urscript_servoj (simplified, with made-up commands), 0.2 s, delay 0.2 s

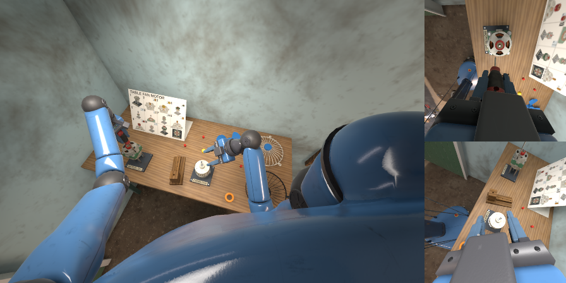R joints 10 -11 135 44 -105 -82, 392 -119 1126, 29 63 -72, 95 -9 30, 50. L joints 3 41 70 0 -111 40, 655 243 1109, 0 0 -100, 68 -74 0, 31. Torso joints 840. Base. Camera 95 -24 1752, 50 -19 -84, -35 -94 0
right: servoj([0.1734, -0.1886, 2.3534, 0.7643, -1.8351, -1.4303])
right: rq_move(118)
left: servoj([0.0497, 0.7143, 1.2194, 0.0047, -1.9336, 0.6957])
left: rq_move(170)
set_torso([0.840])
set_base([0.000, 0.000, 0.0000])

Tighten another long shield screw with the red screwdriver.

right: servoj([0.1744, -0.1893, 2.3535, 0.7645, -1.8349, -1.4314])
left: servoj([0.0880, 0.6968, 1.2481, 0.0049, -1.9428, 1.5224])
left: rq_move(255)
set_base([0.000, 0.000, -0.0002])
